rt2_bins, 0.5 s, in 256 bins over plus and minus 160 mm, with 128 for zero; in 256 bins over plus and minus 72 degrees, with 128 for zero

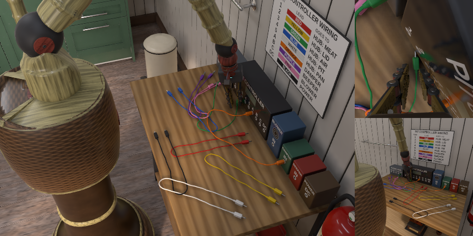R 704 73 30, 18 -10 -98, 86 -46 21, 22. Base. Camera 160 -952 1088, 19 68 -71, 96 -29 -3

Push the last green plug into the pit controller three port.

0 121 128 127 128 128 128 213 128 128 128
